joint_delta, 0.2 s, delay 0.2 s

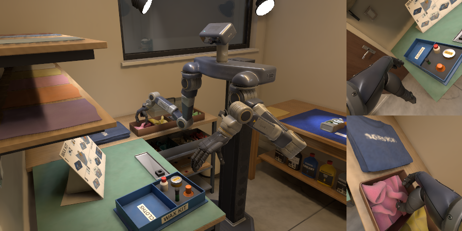R joints 87 18 -17 96 12 -77 -10, 248 -623 877, 0 0 -100, 52 -85 0, 55, tips 15 12 124, 23 82 125, 6 82 125, -10 40 66, -21 39 60. L joints 87 64 -61 110 77 -87 -7, 417 360 1063, 0 0 -100, -94 33 0, 96, tips 15 12 123, 21 -106 124, 4 -106 125, -13 -107 122, -28 -104 102. Torso joints 616. Base. Camera 955 988 1576, -49 -80 -35, -85 53 -3

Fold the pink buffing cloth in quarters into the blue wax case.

R499493500495498512498501t500500500i500500500m500499501l500500500
